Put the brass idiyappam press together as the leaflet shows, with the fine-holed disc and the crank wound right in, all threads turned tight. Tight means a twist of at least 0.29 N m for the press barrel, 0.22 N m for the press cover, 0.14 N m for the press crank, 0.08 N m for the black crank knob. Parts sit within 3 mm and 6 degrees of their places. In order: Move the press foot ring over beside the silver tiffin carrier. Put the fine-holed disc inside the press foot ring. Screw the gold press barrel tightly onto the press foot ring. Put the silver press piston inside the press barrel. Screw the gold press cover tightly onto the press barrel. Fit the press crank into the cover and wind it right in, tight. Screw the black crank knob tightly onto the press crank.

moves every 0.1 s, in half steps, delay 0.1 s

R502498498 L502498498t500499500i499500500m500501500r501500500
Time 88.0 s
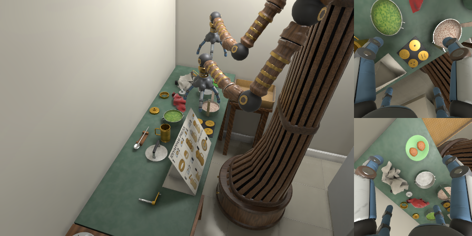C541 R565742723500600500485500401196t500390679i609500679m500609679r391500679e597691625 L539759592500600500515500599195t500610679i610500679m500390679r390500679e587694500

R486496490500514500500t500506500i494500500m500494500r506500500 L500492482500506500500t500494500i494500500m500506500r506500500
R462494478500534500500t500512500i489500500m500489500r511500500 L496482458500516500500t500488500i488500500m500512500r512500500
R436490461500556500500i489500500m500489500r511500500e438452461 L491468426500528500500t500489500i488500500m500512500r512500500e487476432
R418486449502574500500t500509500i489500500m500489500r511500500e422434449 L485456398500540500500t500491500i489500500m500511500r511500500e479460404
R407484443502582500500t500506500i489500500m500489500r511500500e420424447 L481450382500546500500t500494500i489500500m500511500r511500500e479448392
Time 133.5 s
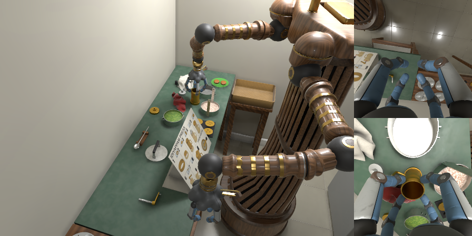C541 R534789662500600500507500400065t500459678i540500678m500543678r455499678e536646587 L526742381500600500560500420040t500530679i529500679m500470679r471500679e630656383

R502500502500404500500m500499500r502500500
R502500502500402500500r502500500e506530477
R504502502500402500500t500501500
R502498502498402500500
R502498502500402500500e510532477
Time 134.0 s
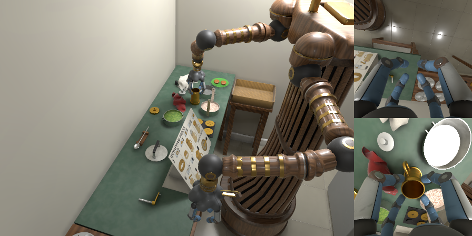C541 R534788662500600501580500440069t500456678i542500678m500545678r455499678e538654580 L526743381500600500560500420040t500530679i529500679m500470679r471500679e630656383

R504502502500402500500
R502500502500402502500e510532479
R504502500500402500500
R502500502500402500500i498500500
R502500502498402500500i499500500e514540479
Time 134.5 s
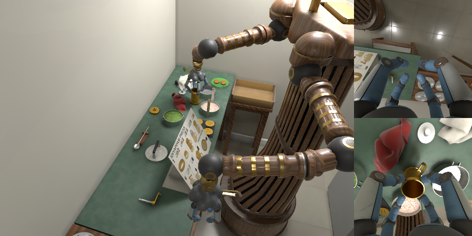C541 R534788662500600501598500520068t500457678i542500678m500544678r455499678e541663574 L526743381500600500560500420040t500530679i529500679m500470679r471500679e630656383

R504500502498402500500
R502500502500402500500e516538480
R502500500500402502500
R502500500500402502500i498499499
R504500502500400500500i499500500e522548482
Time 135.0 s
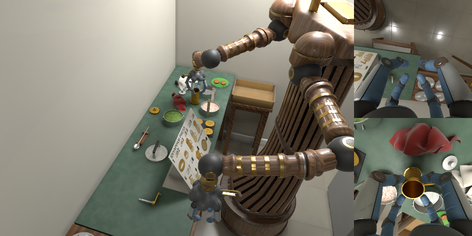C541 R533788662500600500533500594068t500457678i542500678m500544678r455499678e545674568 L526742381500600500560500420040t500530679i529500679m500470679r471500679e630656383

R504500502500398500500
R502500502500398500500i499500500e524550486
R502500502500398500500
R502500502500422500500
R504502502500462500500t500498500i504500500m500501500
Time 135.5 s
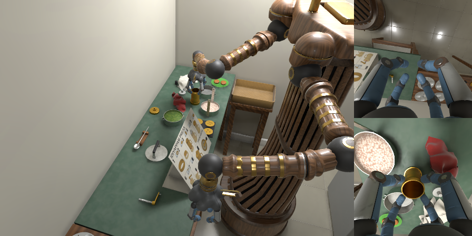C541 R533788662500600501449499586068t500457678i542500678m500544678r455499678e552688564 L526742381500600500560500420040t500530679i529500679m500470679r471500679e630656383

hold
hold
Rt500499501m500501501r499501501
Rt500499501i502500501m500501501
R502498502t500499501m500501501r499501501
Rt500499500
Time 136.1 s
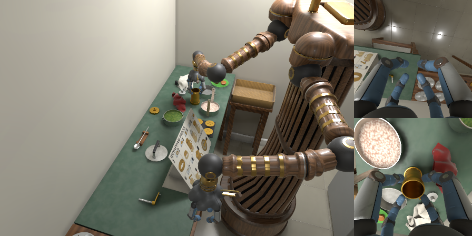C541 R534788662500600501429499570072t500454679i546500678m500546679r454500679e553691563 L526742381500600500560500420040t500530679i529500679m500470679r471500679e630656383

R502498504t500499500
hold
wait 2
Rt500505500i495500500m500495500r505500500
hold
Ri495500500m500495500r505500500
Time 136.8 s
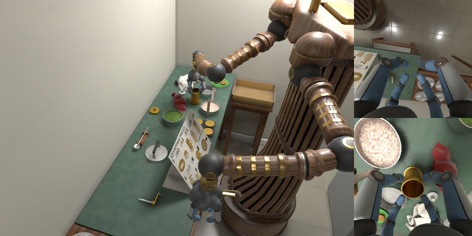C541 R534788662500600501429499570072t500454679i546500679m500546679r454500679e553691564 L526742381500600500560500420040t500530679i529500679m500470679r471500679e630656383

Rt500505500i495500500m500495500r505500500
Rt500500501i495500500m500495500r505500500
Rt500501500i498500500m500499500r501500500
Rt500510496i484500494m500485494r515500494
Rt500521490i470500485m500471486r529500486
Rt500528486i461500478m500462479r539500479
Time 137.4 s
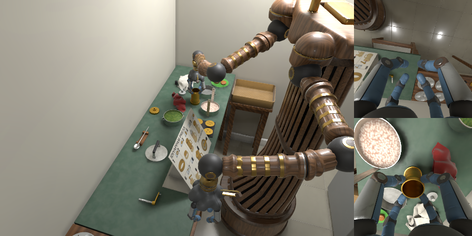C541 R533788662500600501429499570061t500459679i540500679m500540679r460500679e553691564 L526742381500600500560500420040t500530679i529500679m500470679r471500679e630656383

Rt500526487i462500479
Rr537500480
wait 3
R504500502498524500500e490480503
R504502502498564500500
R502502500500592500500e477450508
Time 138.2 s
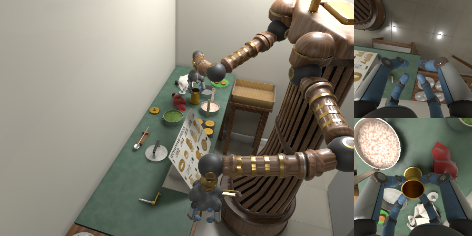C541 R534788662500600501430500572059t500461678i539500678m500539678r461500678e552690564 L526742381500600500560500420040t500530679i529500679m500470679r471500679e630656383

R502504500500600500500
R502506502500602500500e476450516
R502506502500602500500
R502506502500602502500e480454516
R502506502500602500500
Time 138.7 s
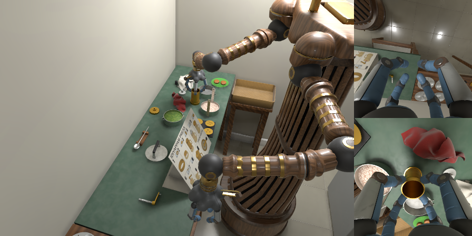C541 R534788662500600500520500598059t500461678i539501678m500539678r461500678e546676568 L526742381500600500560500420040t500530679i529500679m500470679r471500679e630656383

R502506502500602500500e482456522
R502506502500600500500
R502506502500600502500
R502506500500600502500e488464519
R502506502500600500500
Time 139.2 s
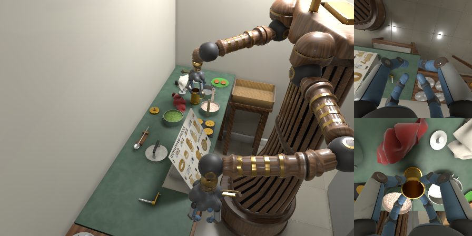C541 R534789662500600500592500540059t500461678i539501678m500539678r461500678e541664574 L526742381500600500560500420040t500530679i529500679m500470679r471500679e630656383

R502506502500598500500e487462525
R502506502500596500500
R502506502500596500500
R502506502500598500500e492470523
R502506502500598500500
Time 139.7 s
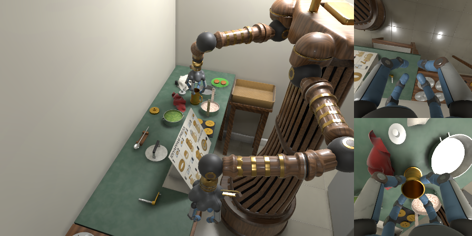C541 R534789662500600500587500450059t500461678i539501678m500539678r461500678e538654581 L526742381500600500560500420040t500530679i529500679m500470679r471500679e630656383

R502506502500596500500
R502506502500596500500e494476523
R502504500500582500500
R502506502500544500500
hold
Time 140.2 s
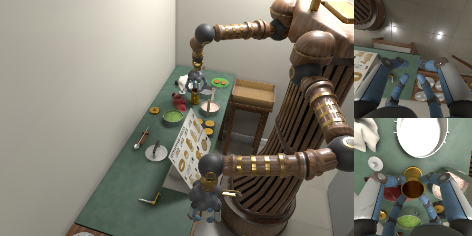C541 R533789662500600500517500401059t500461678i539500678m500539678r461500678e536646588 L526742381500600500560500420040t500530679i529500679m500470679r471500679e630655383

hold
hold
R504502502t500516493i476499490m500477490r523499490
R504500502500500500500t500503499i496500499m500496499r504500499
R502498502t500499500i501500500m500501500r499500500
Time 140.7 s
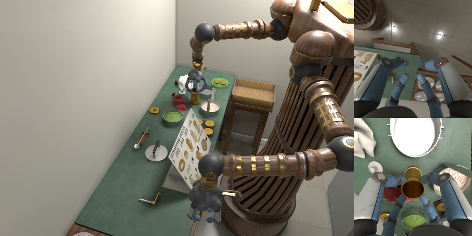C541 R534789662500600500511500401059t500460678i540500678m500539678r461500678e536646588 L526742381500600500560500420040t500530679i529500679m500470679r471500679e630655383

Rt500499500i501500500m500501500r499500500
Rt500498500i501500500m500501500r499500500
R504498502500492500500t500498500i501500500m500501500r498500500
R504498502500458500500t500497499i503500499m500503499r497500499
R504500500500420500500
R504500500500402500500t500499500r498500500e507528475
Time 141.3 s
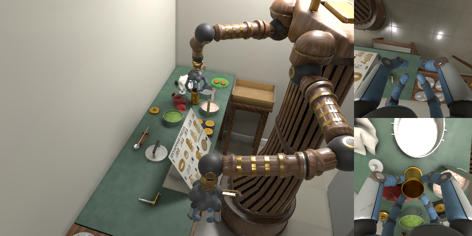C541 R533788662500600500524500403067t500457678i543500679m500543678r458500678e536647587 L526742381500600500560500420040t500530679i529500679m500470679r471500679e630655383

R502500502500400502500t500499501i502500501m500502501r498500501
R502500502500400502500t500499501i502500501m500502501r498500501
R502500502500400500500t500498501r498500501e511536469
R502500502500402500500
R502500502500402500500e510532477
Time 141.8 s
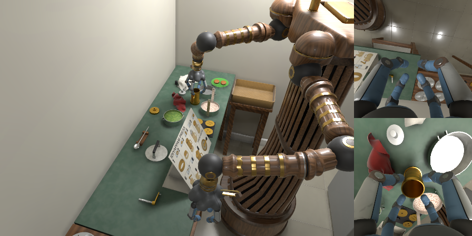C541 R534788662500600500593500463072t500455679i546500679m500546678r455500679e538656579 L526742381500600500560500420040t500530679i529500679m500470679r471500679e630655383

R504502502500400500500
R504500500500400500500
R504500502500400502500e514538477
R502500502500402502500
R502500502500402500500
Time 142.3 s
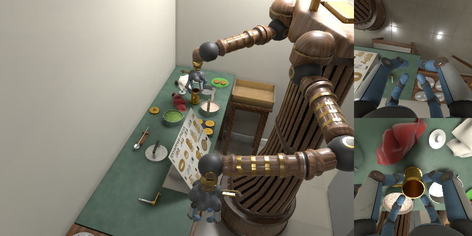C541 R534788662500600500584500554073t500454679i546500679m500546678r454500679e542666573 L526742381500600500560500420040t500530679i529500679m500470679r471500679e630655383

R502500502500400500500e518544478
R502500502500400500500
R502500502500402500500
R504500502498402500500e522546484
R502500502498400500500
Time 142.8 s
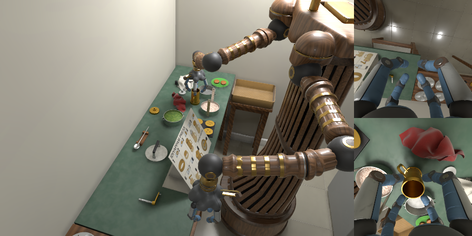C541 R534788662500600501506499600073t500454679i546500679m500546678r454500679e547679567 L526742381500600500560500420040t500530679i529500679m500470679r471500679e630655383

R502502502500400500500e526550487
R504502500500398500500
R504498502500396500500e529552489
R502500502500396500500
R502502502498396500500
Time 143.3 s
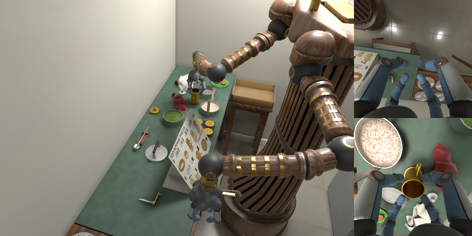C541 R534788662500600501421500561073t500454679i546500679m500546678r454500679e555693564 L526742381500600500560500420040t500530679i529500679m500470679r471500679e630655383

R502500502498396500500e534558498
R502500502500404502500
R502500502500442502500
R504500502500480500500
hold
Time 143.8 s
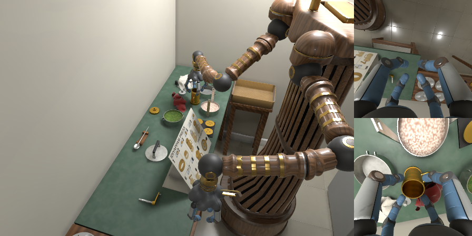C541 R533788662500600500402500481073t500454679i546500679m500546678r454500679e563707563 L526742381500600500560500420040t500530679i529500679m500470679r471500679e630655383

R502500500
Rt500503500i497500500m500498500r503500500
Rt500505500i495500500m500496500r505500500
Rt500505500r505500500
Rt500505500i495500500m500496501r505500500
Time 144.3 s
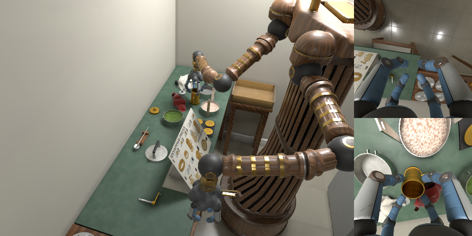C541 R534788662500600501402500480071t500455679i545500679m500545678r455500679e564708563 L526742381500600500560500420040t500530679i529500679m500470679r471500679e630655383

Rt500505500i495500500m500496501r506500500
R502500502t500501500i495500500m500495500r501500500
Rt500505498i493500497m500492497r508499497
Rt500516493i478500490m499478490r523499490
Rt500526488i465500482m500466482r536500481
Rt500528487i462500480m500463480r539500479
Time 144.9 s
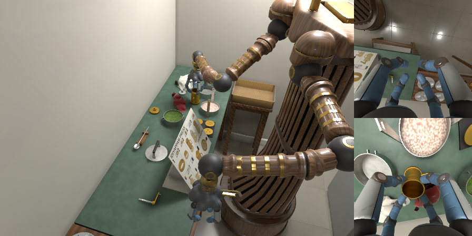C541 R534788662500600501402500480060t500460679i539500679m500540679r460500679e563708563 L526742381500600500560500420040t500530679i529500679m500470679r471500679e630655383

Ri463500480
Rt500526487
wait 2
R502498502500506502500
R502500502500544502500e480468498
R502502502500584500500
R502504502500600500500e462438500
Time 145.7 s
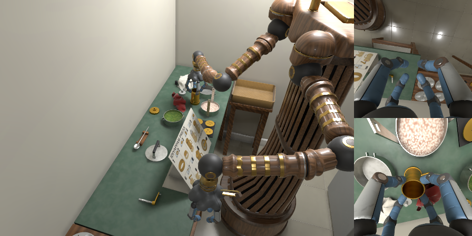C541 R534789662500600500400500494059t500462678i539500678m501540678r461501678e562705563 L526742381500600500560500420040t500530679i529500679m500470679r471500679e630655383

R502504502500602500500
R502506502500604500500
R502506502500604500500e469442509
R502506502500604502500
R502506502500604502500
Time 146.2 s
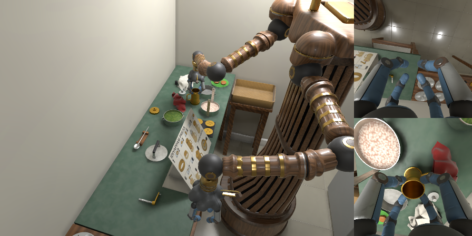C541 R534789662500600500438500579058t500462678i539500678m501540678r461501678e552689565 L526742381500600500560500420040t500530679i529500679m500470679r471500679e630655383

R502506502500602500500e476452514
R502510502500600500500m498463480r537498480
R504514502500598500500e480458516
R504518502500598500500e480458520
R504524502500600500500e481464524
